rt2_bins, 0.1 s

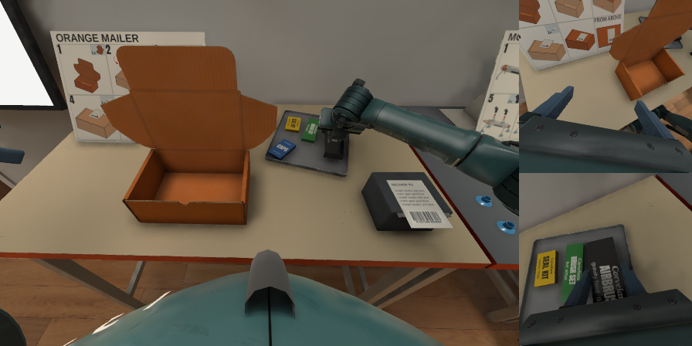R 657 -207 39, 64 -14 -76, -20 -98 1, 51. L 367 428 212, 55 -39 -74, -57 -82 0, 110. Base. Head 2 47. Camera 109 3 428, 68 2 -73, 3 -100 0

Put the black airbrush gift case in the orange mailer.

0 115 133 138 128 128 142 159 128 128 128 128 128 128 0 128 128 128 128 128
